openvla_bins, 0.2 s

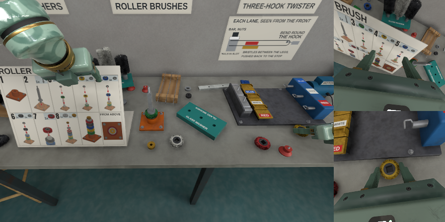R 560 77 621, -11 9 99, 98 -13 12, 52. L -245 -91 440, -13 17 98, 97 -18 16, 76. Base. Head 0 46. Camera 518, 0 -70 -72

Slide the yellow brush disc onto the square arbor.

128 122 122 128 128 128 112 128 128 128 128 128 128 175 128 128 128 128 128
